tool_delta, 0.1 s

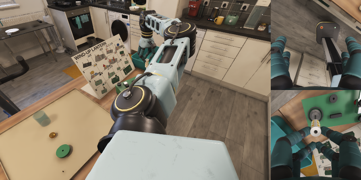R 62 397 686, 0 100 0, -91 0 -41, 13, tips 19 -15 130, 19 15 130, -19 5 130, -19 -6 130. L -303 278 -275, 0 100 0, 12 0 99, 112, tips 19 66 131, 19 -66 131, -19 -66 131, -19 66 131. Base. Head -83 44. Camera 623, 0 69 72, 100 0 0

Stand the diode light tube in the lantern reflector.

R500500505500500500487t500509496i500486494m500486493r500514493 L500500500 B500500500 E501500
